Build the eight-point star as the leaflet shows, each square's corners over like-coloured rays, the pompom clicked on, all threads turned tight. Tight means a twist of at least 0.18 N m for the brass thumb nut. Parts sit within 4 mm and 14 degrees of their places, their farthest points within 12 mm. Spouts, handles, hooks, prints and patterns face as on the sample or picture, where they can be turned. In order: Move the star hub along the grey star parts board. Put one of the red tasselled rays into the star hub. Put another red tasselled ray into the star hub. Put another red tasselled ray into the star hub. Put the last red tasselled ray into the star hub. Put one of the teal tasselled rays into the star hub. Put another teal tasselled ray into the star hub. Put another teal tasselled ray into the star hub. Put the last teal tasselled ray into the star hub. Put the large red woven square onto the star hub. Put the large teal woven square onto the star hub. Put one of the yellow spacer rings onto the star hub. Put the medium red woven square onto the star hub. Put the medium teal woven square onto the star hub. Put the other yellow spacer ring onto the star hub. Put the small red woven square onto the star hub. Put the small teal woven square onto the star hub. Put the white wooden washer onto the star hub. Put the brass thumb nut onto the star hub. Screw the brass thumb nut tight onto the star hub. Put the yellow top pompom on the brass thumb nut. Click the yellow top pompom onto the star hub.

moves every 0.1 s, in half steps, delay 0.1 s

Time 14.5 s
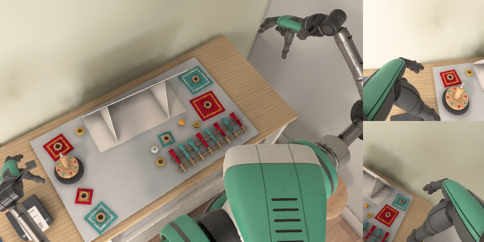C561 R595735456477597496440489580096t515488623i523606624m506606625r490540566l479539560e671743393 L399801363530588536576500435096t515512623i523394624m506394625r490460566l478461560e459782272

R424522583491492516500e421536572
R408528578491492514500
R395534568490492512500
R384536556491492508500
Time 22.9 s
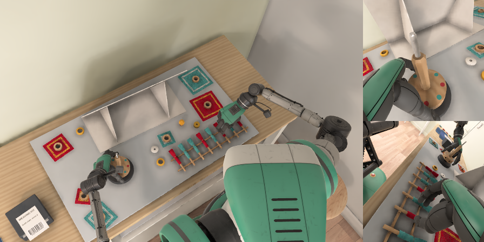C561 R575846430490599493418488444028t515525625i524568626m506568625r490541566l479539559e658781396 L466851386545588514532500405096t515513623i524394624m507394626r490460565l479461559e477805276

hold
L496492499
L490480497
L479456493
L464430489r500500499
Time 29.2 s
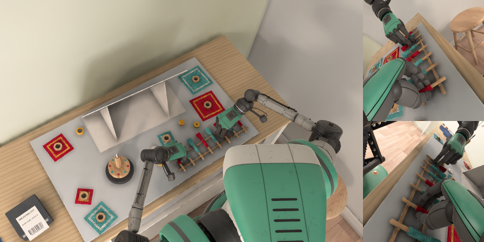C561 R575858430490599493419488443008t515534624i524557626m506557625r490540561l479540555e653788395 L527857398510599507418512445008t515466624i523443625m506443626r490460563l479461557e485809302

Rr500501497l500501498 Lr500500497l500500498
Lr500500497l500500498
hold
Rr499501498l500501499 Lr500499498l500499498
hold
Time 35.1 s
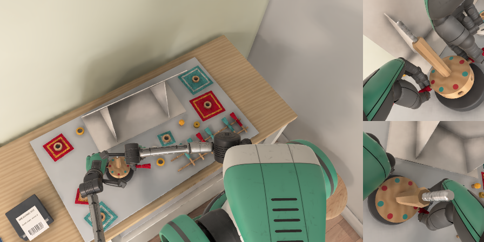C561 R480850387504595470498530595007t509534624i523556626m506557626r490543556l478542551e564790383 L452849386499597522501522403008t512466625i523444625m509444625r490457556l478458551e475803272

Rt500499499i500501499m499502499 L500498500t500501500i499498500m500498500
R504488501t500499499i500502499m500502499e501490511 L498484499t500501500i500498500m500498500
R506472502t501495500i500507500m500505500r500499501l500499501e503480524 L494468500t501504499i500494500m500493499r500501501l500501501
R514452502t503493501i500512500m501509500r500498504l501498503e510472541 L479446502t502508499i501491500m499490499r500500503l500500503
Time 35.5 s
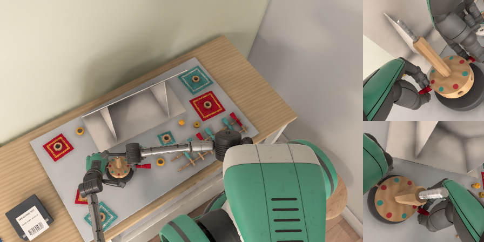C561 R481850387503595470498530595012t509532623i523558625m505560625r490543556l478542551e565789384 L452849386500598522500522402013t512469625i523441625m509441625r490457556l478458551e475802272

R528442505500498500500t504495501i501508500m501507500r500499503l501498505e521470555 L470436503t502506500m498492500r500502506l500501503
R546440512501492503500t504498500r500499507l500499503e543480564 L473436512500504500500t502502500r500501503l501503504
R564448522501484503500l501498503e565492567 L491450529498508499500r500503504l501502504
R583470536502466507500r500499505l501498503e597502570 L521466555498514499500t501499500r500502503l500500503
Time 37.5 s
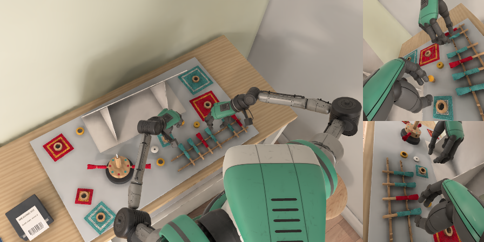C561 R564839428499600491400499500027t514526624i524568625m506568625r490540566l478539559e661761402 L520833423510599512437515424027t515474624i524432625m507432625r490460566l478461559e486803319

R603504553506438514500 L629516484497526501500
R593506546504444514500 L622518484497526501500
R571518535501456509500e481512513 L598528487498522499500
R547530523501470504500 L570534491500516500500
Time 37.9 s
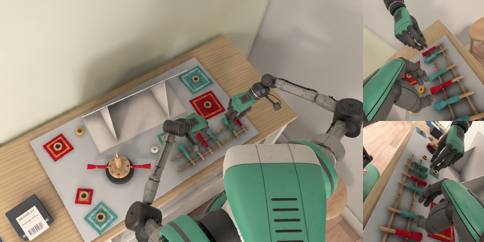C561 R588840441491599494411489456027t514526624i524568625m506568625r490540566l478539559e662761401 L548837419511599508422513439027t515474624i524432625m507432625r490460566l478461559e495805324

R523532514501482503500 L535536494
R508526502 L513528498
R500514500 L503516499
hold
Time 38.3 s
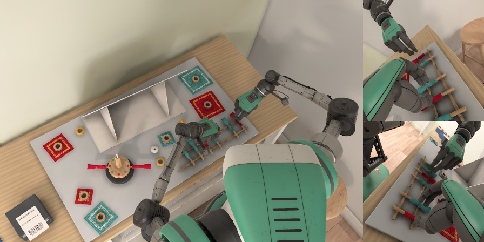C561 R594846444488599493418486444027t514526624i524568625m506568625r490540566l478539559e659764404 L558844417511599507418513444027t515474624i524432625m507432625r490460566l478461559e501806325

hold
hold
hold
R503510499501500498500 L496512501
R503524497 L494528500
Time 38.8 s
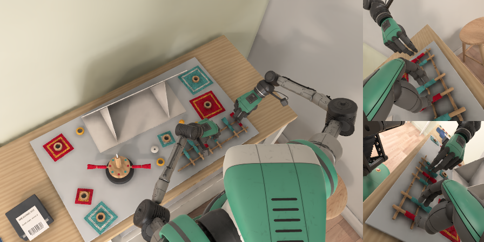C561 R594846444489599493418487444027t514526624i524568625m506568625r490540566l478539559e659764404 L558845417511599507418513444027t515474624i524432625m507432625r490460566l478461559e501806325

R503538497 L494544500497500501500
R503544499t501501500i500498500m500498500 L496550501t500498500i500501500m500503500
R503540499501498498500t501504500i500496500m500496500 L497546501t500495500i500504500m500505500
R503532499i500496500m500496500 L498536499
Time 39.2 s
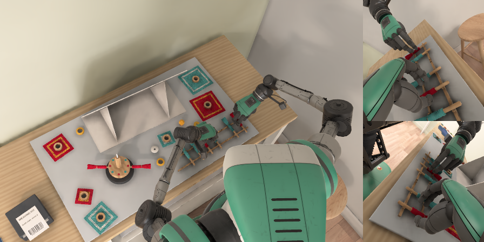C561 R595854444490599493418488444025t515527624i524567625m506567625r490540566l478539559e657767404 L557854418511599506418512444025t515473624i524433625m507433625r490460566l478461559e502807325

R501518498i500496500m500496500 L500518500502500501500t500496500i500504500m500505500
Rt500503500i500496500m500496500 L500506500t500496500i500504500m500505500
Ri500496500m500496500 Li500504500m500505500
Rt500503500i500495500m500495500 Lt500496500i500504500m500505500
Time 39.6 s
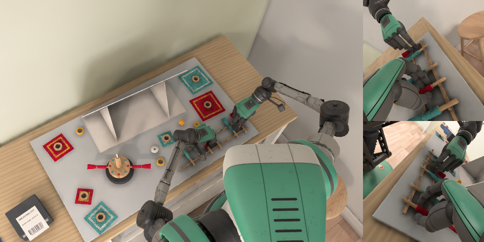C561 R595858444491599493419488443017t515530624i524563625m506562625r490540566l478539559e655770405 L557857418510599507418512444015t515468624i524437625m507439625r490460566l478461559e503807325

Rt500503500i500495500m500495500 Lt500498500i500504500m500505500
Ri500497500m501500500 Lt500501500i500504500m499500500
Rt499503501i500501500 Li500504500
Rt500504499i499496499m500496499r500500499 Lt500495499i500501500m500503499
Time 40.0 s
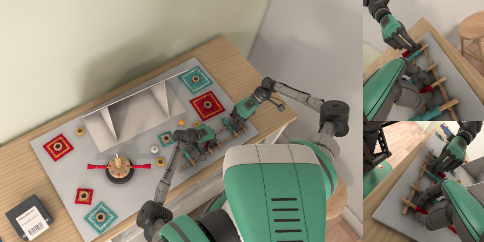C561 R595857444490599493419488443011t516533624i524559626m506559626r490540566l478539559e655769405 L557857418510599507418512444011t515468625i524442625m507442626r490460566l478461559e503807325

Rt501510496i498493497m499493497r500500497l501500498 Lt501487497i499503499m500507498r500500498l501500499
Rt502515494i498489496m499490496 Lt502481494i498506497m500509496r500500497l501500497
R500492500r500500497l501501497 L500492500t502481494i498507497m499510496
R499476502r500500497 L500480500i499508497r500500497l501500497
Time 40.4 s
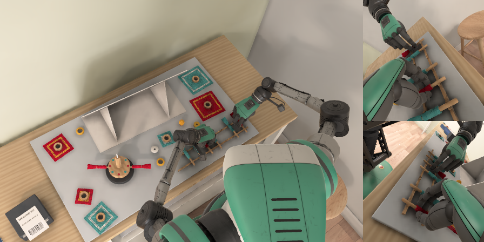C561 R595857444491599493419488443008t515535623i524558625m506558625r490540564l479539557e655769405 L557857418510599507418512444008t515466624i523442625m507443626r490460564l479461557e503807325

R496456501500502500500r500500497l500500498 L498460499500498500500r500500497
R489434496t500502499i500499500m500498499r500500497l500500498 L495440496498496499500m499510495l500500498
R466428489499504502500t500503499i500498500m500499500r500500497l500500498 L481434488496484499500r500500497l500500498
R438442478499508502500t499493503i501503502m500503503r500500506l500499505 L462444473494468498500
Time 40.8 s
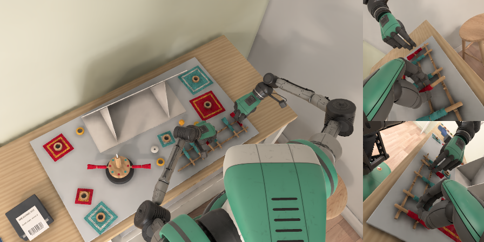C561 R593847444490599494418489444000t516543621i523553624m506551623r490540560l479540555e658766404 L556848417510599506419512442008t515466625i524443625m506443626r490460561l479461555e501807324

R447470481t499496503i501499501m500500502 L468470475494474498500r500499497l500499498
R474488490t499498503i500498501m500498502 L485490489496488499500
Rt500502501i500496500
Rt500504500 Lr499499499l500499499
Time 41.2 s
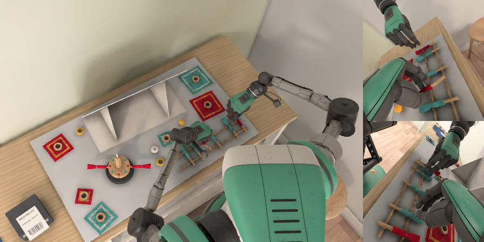C561 R585841440490599494416488447000t515538624i524553625m506552625r490540566l479539560e659763404 L551843413510599505429511431008t515466625i524443625m506444626r491459558l479460552e497808319

Rt501505498i499498499m500498498r500500499l500500499
Rt501511496i498495498m500495497r500500497l500500498
Rt502515494i498493497m500493496r500500498l501500498 Lr500499499l500499499
R506502502t501510496i499496498m500497498
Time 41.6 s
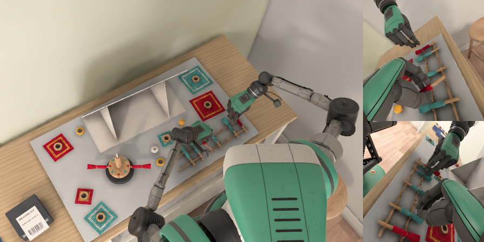C561 R585842441489599494416488447000t515542624i523550625m506550625r490540565l478539559e659764404 L551843414510599504429510431008t515466625i524443625m506444626r490458557l478459551e497808319

R515506505500498500500t500497499i501506500m500507500l501500500
R529512509500496500500t500486501i501515501m501516501r500500502l500500501
R542516513500494500500t500483501i501516501m501517501
R543516511i500512501m500511501l500500501
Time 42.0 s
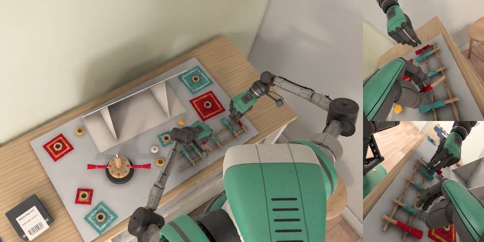C561 R589843442489599494417488445010t515535624i524560625m507560625r490540565l479539559e659764403 L551843414510599504429511431008t515466625i524443625m506444626r490458556l478458551e497808319

R531512510500496500500i499505500l500500501
R517508505m499501500
hold
hold
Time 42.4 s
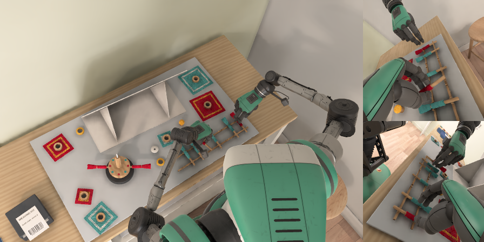C561 R594846444489599493419487443026t515526624i524568626m507567625r490540566l479539560e659764403 L551843414510599504429511431008t515466625i524443625m506444626r490458556l478458551e497808319

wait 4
R501500498 Lt500482494r500499500
hold
hold
hold
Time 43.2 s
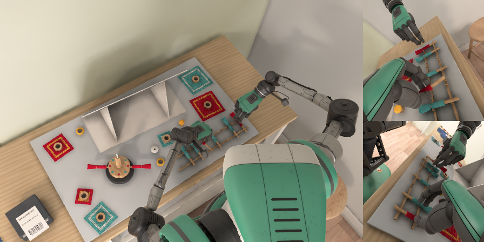C561 R595846444490599493419488443027t515526624i523568626m506568625r490540566l479539560e659764403 L551843414510599504429511431008t515466625i524443625m506443626r490457556l478458551e497808319

R500512500
R500526500
R500540500499502497500
R501546503t500502501i500497500m500497500
R500544500t500504501i500494500m500495500
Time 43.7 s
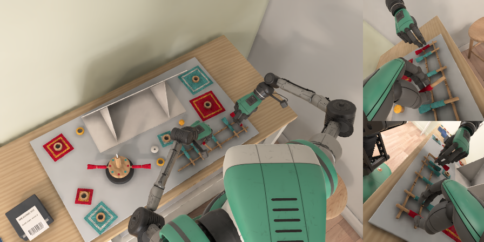C561 R595850444490599493418488444027t515526624i523568626m506568625r490540566l479539560e658767404 L551843414510599504429511431008t515466625i524443625m506443626r490457556l478458551e497808319

R500534500t500505500m500495500
R500516500t500506500i500494500m500495500
Rt500506500i500494500m500495500
Ri500494500m500495500
